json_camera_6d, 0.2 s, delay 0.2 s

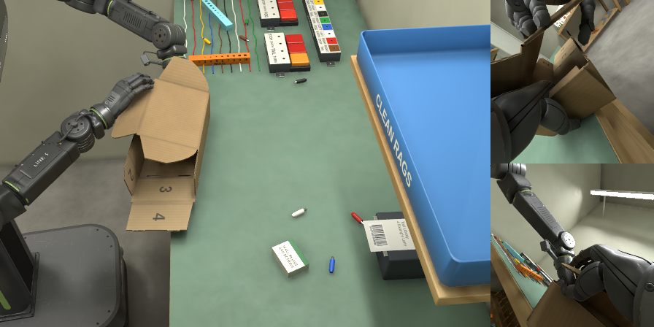R -260 -176 1381, 60 -10 80, 31 -89 -34, 38, tips 13 23 104, 17 70 105, 3 77 105, -10 77 102, -23 71 91. L -167 -131 1451, 19 75 63, -11 -62 78, 11, tips 8 -27 104, 17 -49 103, 4 -51 104, -11 -53 103, -23 -54 92. Base. Camera 1835, 0 -69 -72
{"right": {"position": [-0.260, -0.176, 1.381], "rotation": [-0.740, -0.449, 0.500, 0.308, -0.888, -0.341], "gripper": 0.038, "thumb": [0.013, 0.023, 0.104], "index": [0.017, 0.070, 0.105], "middle": [0.003, 0.077, 0.105], "ring": [-0.010, 0.077, 0.102], "little": [-0.023, 0.071, 0.091]}, "left": {"position": [-0.167, -0.131, 1.451], "rotation": [-0.977, 0.212, 0.033, -0.109, -0.621, 0.776], "gripper": 0.011, "thumb": [0.008, -0.027, 0.104], "index": [0.017, -0.049, 0.103], "middle": [0.004, -0.051, 0.104], "ring": [-0.011, -0.053, 0.103], "little": [-0.023, -0.054, 0.092]}, "base": [0.000, 0.000, 0.000]}

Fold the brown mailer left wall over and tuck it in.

{"right": {"position": [-0.266, -0.183, 1.371], "rotation": [-0.744, -0.459, 0.485, 0.342, -0.886, -0.314], "gripper": 0.040, "thumb": [0.013, 0.022, 0.104], "index": [0.017, 0.072, 0.105], "middle": [0.003, 0.078, 0.105], "ring": [-0.010, 0.077, 0.101], "little": [-0.023, 0.073, 0.091]}, "left": {"position": [-0.163, -0.131, 1.454], "rotation": [-0.975, 0.218, 0.036, -0.114, -0.637, 0.762], "gripper": 0.000, "thumb": [0.022, -0.048, 0.097], "index": [0.017, -0.046, 0.103], "middle": [0.004, -0.047, 0.104], "ring": [-0.010, -0.050, 0.102], "little": [-0.027, -0.049, 0.091]}, "base": [0.000, 0.000, 0.000]}
